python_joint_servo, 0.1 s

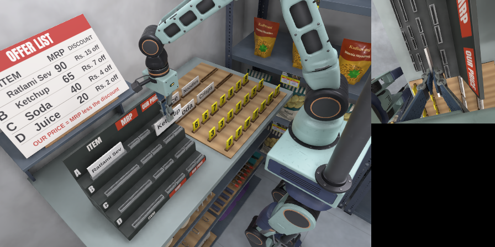R joints -20 22 13 102 -6 57 -56, 441 234 226, 0 -1 -100, 100 2 0, 4. Torso joints 432. Base. Camera -94 657 847, 52 -48 -70, -75 -66 -10
arm.servo_j([-0.341, 0.381, 0.222, 1.779, -0.104, 0.997, -0.981])
arm.gripper.move(0.004)
torso.move(0.432)
base.move(0.000, 0.000, 0.000)

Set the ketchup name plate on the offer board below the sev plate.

arm.servo_j([-0.431, 0.446, 0.242, 1.679, -0.122, 1.033, -0.873])
arm.gripper.move(0.000)
